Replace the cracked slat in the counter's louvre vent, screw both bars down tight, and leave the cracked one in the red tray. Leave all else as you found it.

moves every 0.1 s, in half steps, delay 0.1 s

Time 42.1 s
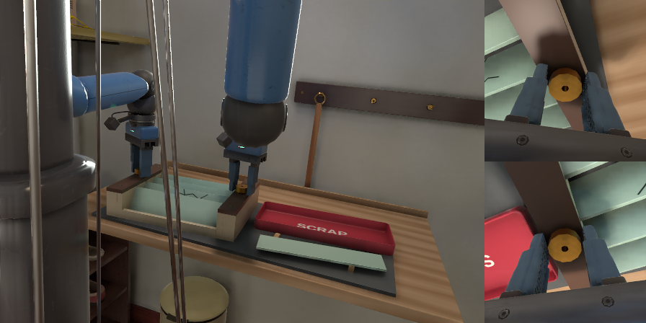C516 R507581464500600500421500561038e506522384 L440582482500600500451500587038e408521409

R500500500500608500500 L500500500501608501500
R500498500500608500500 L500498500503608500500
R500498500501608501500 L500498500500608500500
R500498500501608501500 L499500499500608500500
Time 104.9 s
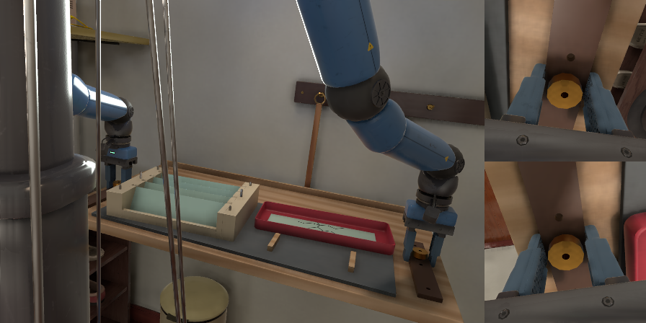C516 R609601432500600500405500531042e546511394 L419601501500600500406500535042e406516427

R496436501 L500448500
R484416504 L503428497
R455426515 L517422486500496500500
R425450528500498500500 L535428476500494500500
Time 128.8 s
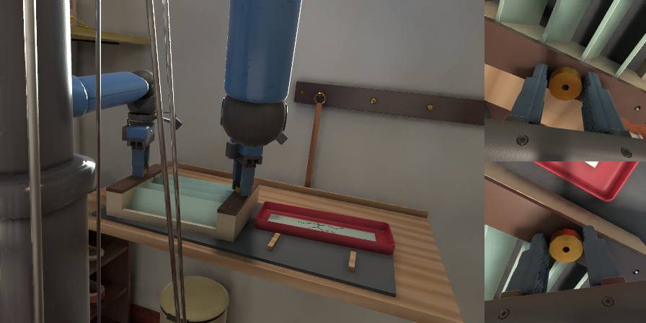C516 R507582464500600500557500418038e506522384 L440581482500600500521500402039e408521409

R500498500500392500500 L500500500500392500500
R500498500500400500500 L500500500501400499500
R500500500500438500500 L500500500501438499500
R500500500500478500500 L500498500500478500500
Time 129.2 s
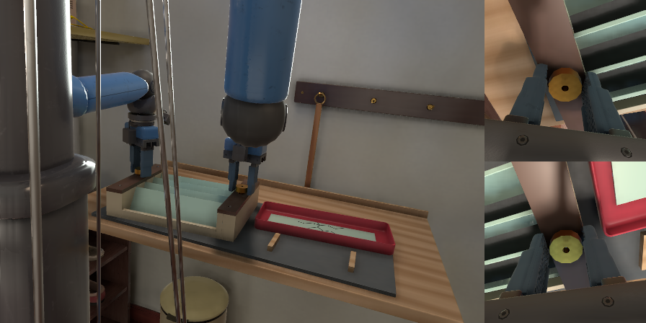C516 R507582464500600500596500472038e506522384 L440582482500600500577500437039e408521408

hold
R500500500500500500462 L500500500500500500461
hold
hold
hold
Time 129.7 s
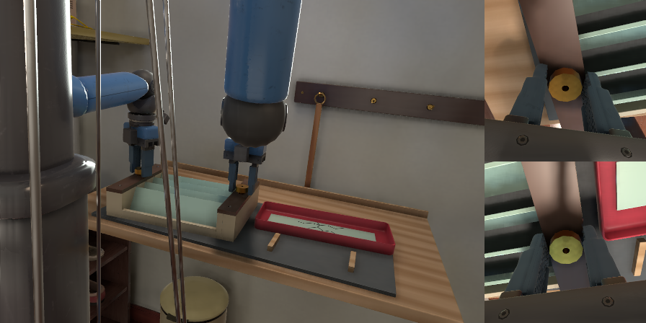C516 R507582464500600500596500473038e506522384 L440582482500600500579500438039e408521409

hold
R499498499
R499498499500508500500 L500500500500508500500
R499498499500546500500 L500500500500546500500
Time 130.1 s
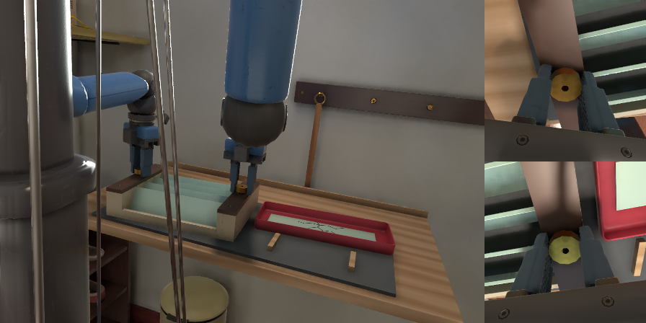C516 R508582464500600500596500472031e506522384 L440582482500600500578500438031e408521409

R499498499500586500500 L500500500500588500500
R499498499501606501500 L500500500500604500500
R499498499501610501500 L500500500500608500500
R497498500500610500500 L500500500500608500500
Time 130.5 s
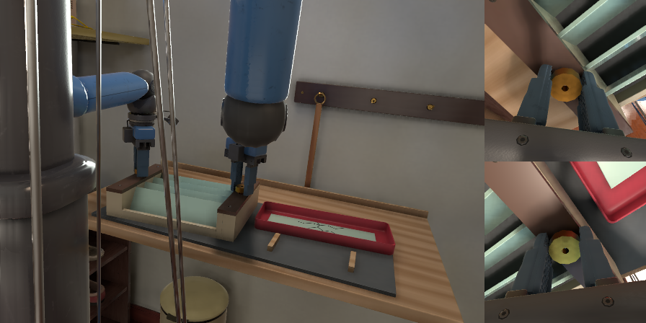C516 R508582464500600500561500421031e506522384 L440582482500600500526500403031e408521409

R497498500500610500500 L500500500500608500500
R497498500501608501500 L500500500500608500500
R497498500501608501500 L500500500500608500500
R497498500500610500500 L500500500501608501500
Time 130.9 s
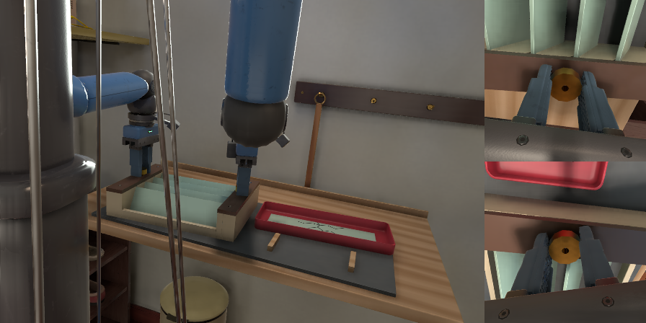C516 R508582464500600500484500401031e506522384 L440582482500600500447500416031e408521409

R499498501500610500500 L500500500501610501500
R499498501500610500500 L500500500500610500500
R499498501500610500500 L500500500500608500500
R499498501500608500500 L500500500500608500500
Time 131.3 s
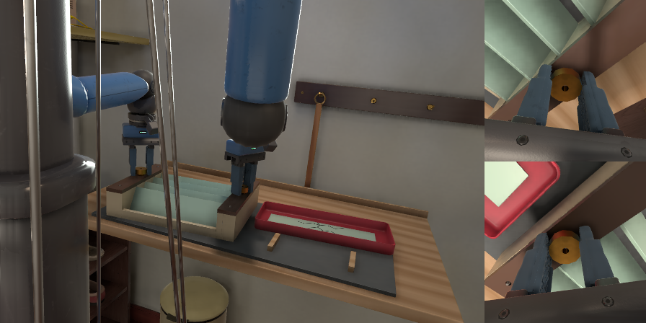C516 R508582464500600500416500445031e506522384 L440582482500600500402500482031e408521409

R499498501501610499500 L500500500500608500500
R499498501501610499500 L500500500500608500500
R500498503500608500500 L500500500500608500500
R500498503500608500500 L500500500500608500500
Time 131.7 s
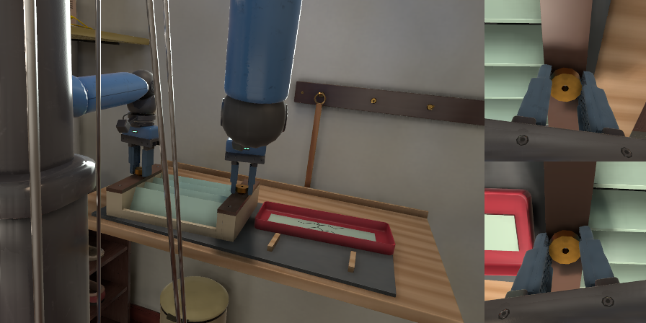C516 R507582463500600500401500514031e506522384 L440582482500600500414500552031e408521409

R500498503501608499500 L500500500500608500500
R500498503500610500500 L500500500500608500500
R500498503500608500500 L500500500500608500500
R501498501500608500500 L500500500500608500500
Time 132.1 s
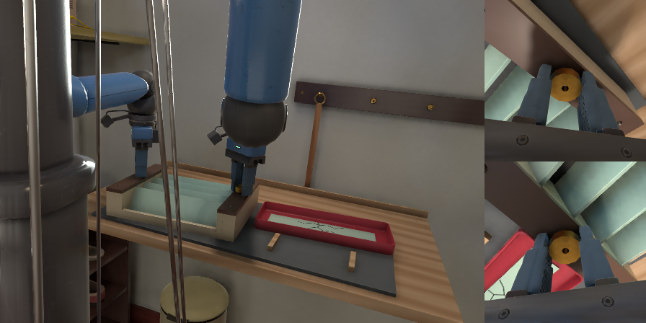C516 R507582464499600500452500588031e506522384 L440582482500600500489500599031e408521409

R501498501499608499500 L500500500500608500500
R501498501499608499500 L500500500500608500500
R501498501500608500500 L500500500500608500500
R501498501500608500500 L500500500500608500500
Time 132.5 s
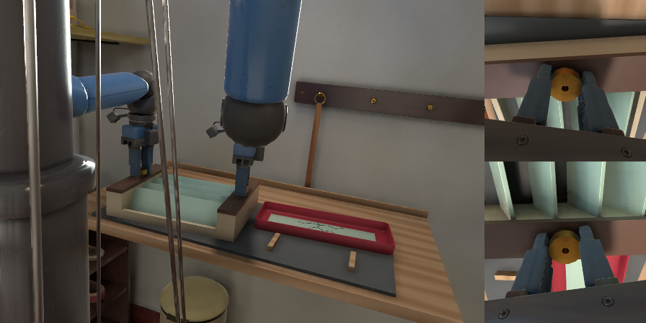C516 R507582464500600500522500598031e506522384 L440582482500600500558500582031e408521409

R500498500500608500500 L500500500500608500500
R500498500500608500500 L500500500500608500500
R500498500500600500500 L500500500500600500500
R500498500500562500500 L500500500500562500500
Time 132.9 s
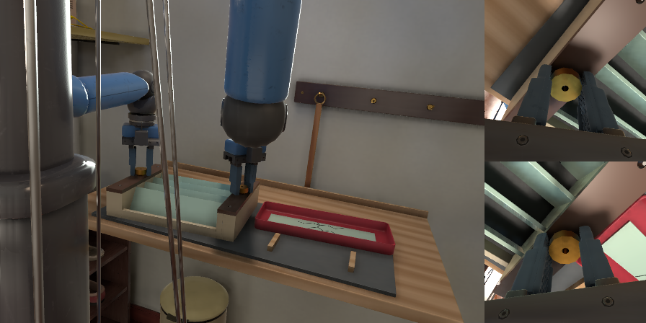C516 R507582464500600500591500542031e506522384 L440582482500600500600500504031e408521409

R500498500500522500500 L500500500500522500500
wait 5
R499496499
hold
hold
R499496499500500500510 L500500500500500500510
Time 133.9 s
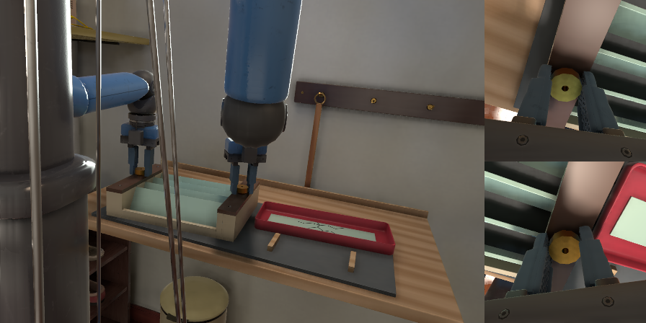C516 R507582464500600500597500525031e506522384 L440582482500600500599500486031e408521409

R499496499500500500507 L500500500500500500508
hold
hold
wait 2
R501500499500482500500 L499498499500480500500
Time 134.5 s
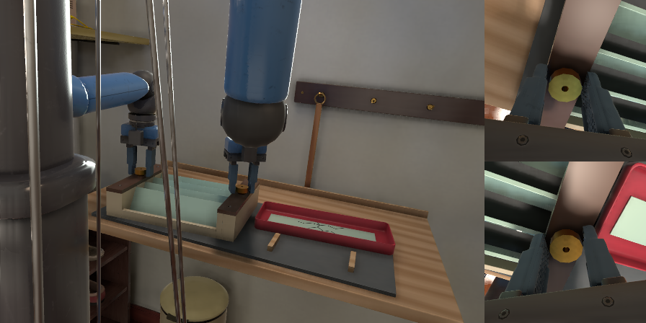C516 R507581464500600501597500525038e506522384 L440582482500600500599500486039e408521409

R501500499500450500500 L500498500500442500500
R500500500500428500500 L500500500500416500500
R500500500500422500500 L500500500500408500500
R500500500500420500500 L499500499500406500500
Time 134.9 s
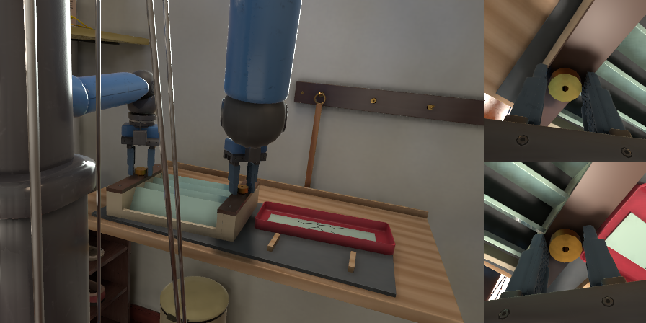C516 R507581464500600501579500561038e506522384 L440582482500600500595500531039e408521409

R500500500499420499500 L499500499500406500500
R500500500499420499500 L501498499500408500500
R500500500500420500500 L501498499500408500500
R500498500500420500500 L500500500500408500500
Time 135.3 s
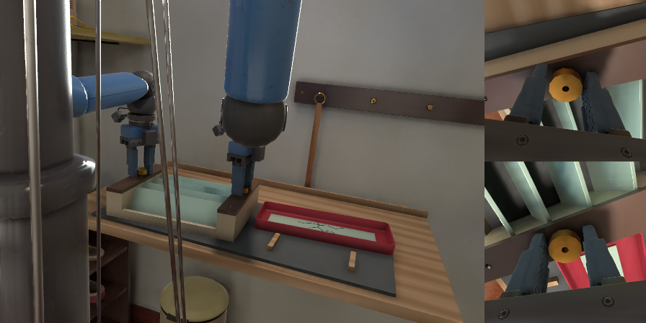C516 R507582464500600500530500595038e506522384 L440582482500600500551500586039e408521409

R500498500500422500500 L500500500500406500500
R500500500500422500500 L500500500500406500500
R500500500500420500500 L500500500500408500500
R500500500500438500500 L500500500500430500500
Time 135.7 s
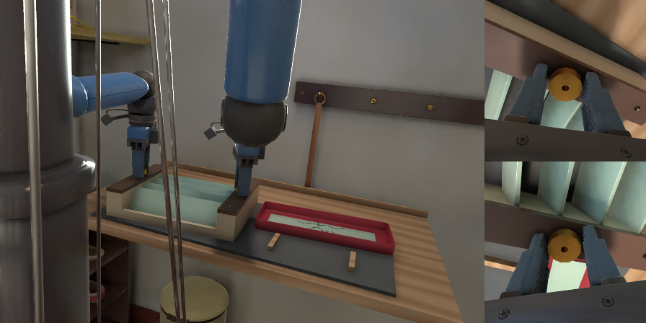C516 R507582464500600500478500598038e506522384 L440582482500600500491500600039e408521409

R500500500500470500500 L500498500500466500500
hold
hold
R499498499500502500462 L500500500500500500461
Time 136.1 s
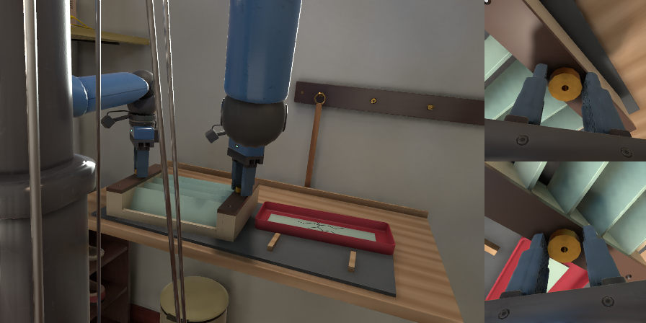C516 R507582464500600500451500587038e506522384 L440582482500600500460500592039e408521409

hold
hold
hold
hold
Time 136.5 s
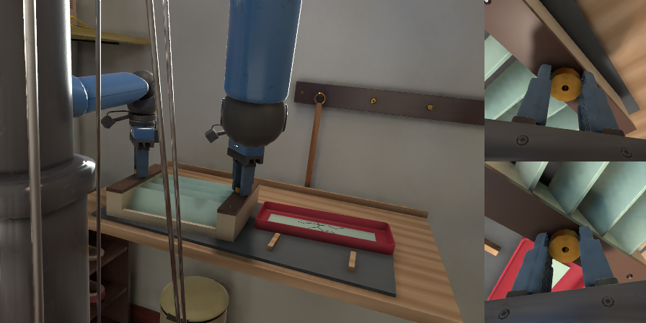C516 R507581464500600500452500588030e506522384 L440582482500600500460500592031e408521409

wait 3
R500500500500534500500 L500500500500532500500
R500500500500568500500 L500500500500566500500
R500500500500578500500 L500500500500576500500
R500500500500580500500 L500500500500576500500
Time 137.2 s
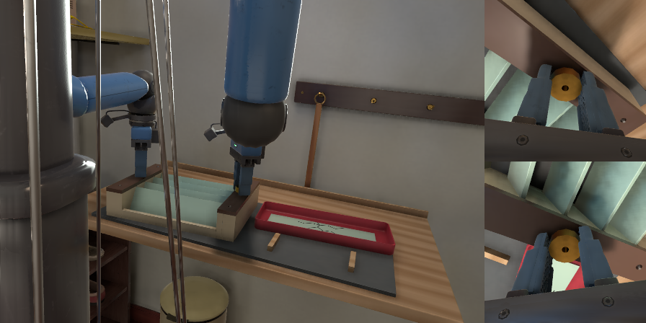C516 R507581464500600500482500598030e506522384 L440582482500600500490500600031e408521409

R500500500500580500500 L500500500500578500500
R500500500500574500500 L500500500500574500500
R500500500501548501500 L500500500500546500500
R500500500500520500500 L500500500500518500500
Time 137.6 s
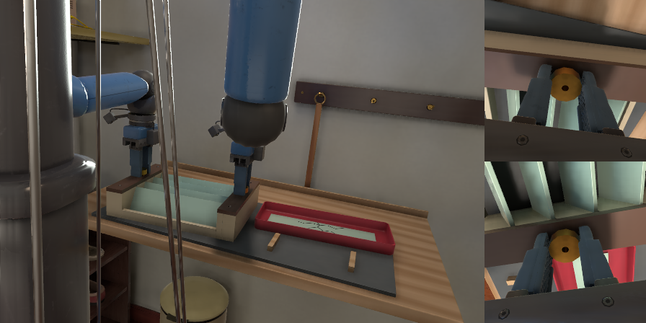C516 R507581464500600500535500594031e506522384 L440582482500600500541500591031e408521409

R500500500500508500500
hold
R500500500500508500500
R500500500500520500500
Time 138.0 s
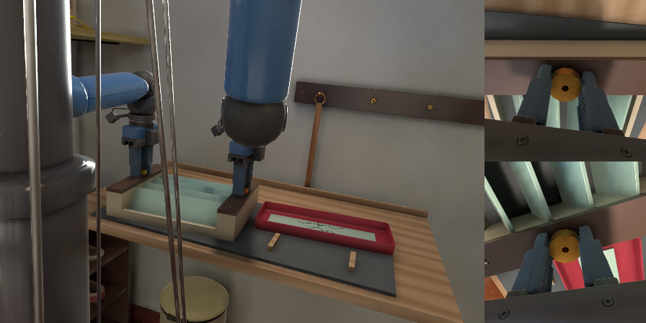C516 R507581464500600500538500592031e506522384 L440582482500600500543500590031e408521409

R500500500500532500500
R500500500500526500500
R500500500500514500500
hold
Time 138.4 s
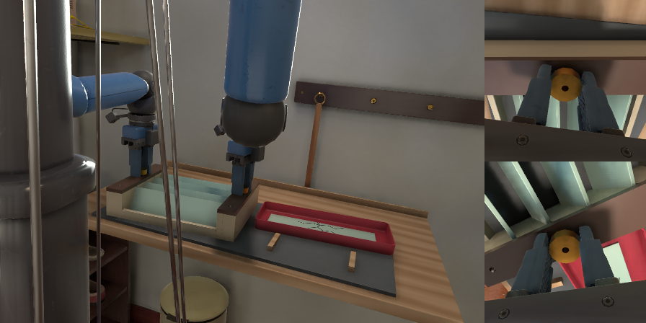C516 R507581464500600500551500586031e506522384 L440582482500600500544500590031e408521409

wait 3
R501500499
R501502499
hold
hold
R501502499500502500515 L500500500500504500516
hold
hold
